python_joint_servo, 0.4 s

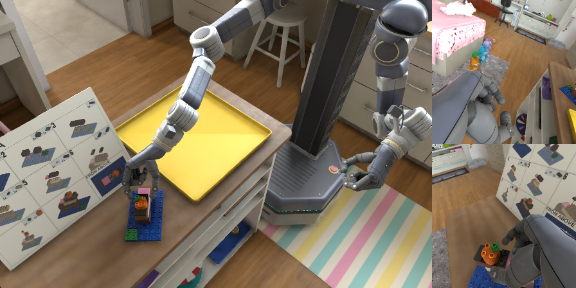R joints 3 74 -74 31 29 -39 108, 818 -58 102, 50 50 -71, 71 -71 0, 26, tips 15 18 125, 15 75 125, 7 43 73, -10 40 65, -21 39 58. L joints 96 21 -57 121 57 -76 39, 449 311 165, 47 -67 -58, -82 -58 0, 4, tips 17 -33 106, 18 -61 108, 7 -43 74, -10 -41 66, -22 -40 59. Torso joints 430. Base. Camera 1071 415 916, -49 -42 -77, -68 74 3
right.servo_j([0.046, 1.300, -1.291, 0.540, 0.511, -0.685, 1.893])
right.gripper.move(0.026)
right.move_thumb(0.015, 0.018, 0.125)
right.move_index(0.015, 0.075, 0.125)
right.move_middle(0.007, 0.043, 0.073)
right.move_ring(-0.010, 0.040, 0.065)
right.move_little(-0.021, 0.039, 0.058)
left.servo_j([1.673, 0.371, -0.989, 2.120, 0.999, -1.330, 0.677])
left.gripper.move(0.004)
left.move_thumb(0.017, -0.033, 0.106)
left.move_index(0.018, -0.061, 0.108)
left.move_middle(0.007, -0.043, 0.074)
left.move_ring(-0.010, -0.041, 0.066)
left.move_little(-0.022, -0.040, 0.059)
torso.move(0.430)
base.move(0.000, 0.000, 0.000)

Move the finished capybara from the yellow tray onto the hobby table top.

right.servo_j([0.287, 1.301, -1.328, 1.050, 0.465, -0.968, 1.995])
right.gripper.move(0.062)
right.move_thumb(0.015, -0.006, 0.125)
right.move_index(0.015, 0.099, 0.126)
right.move_little(-0.021, 0.039, 0.060)
left.servo_j([1.673, 0.371, -0.989, 2.119, 0.999, -1.330, 0.676])
left.gripper.move(0.042)
left.move_thumb(0.014, -0.006, 0.121)
left.move_index(0.015, -0.094, 0.125)
left.move_ring(-0.010, -0.040, 0.066)
left.move_little(-0.021, -0.040, 0.059)
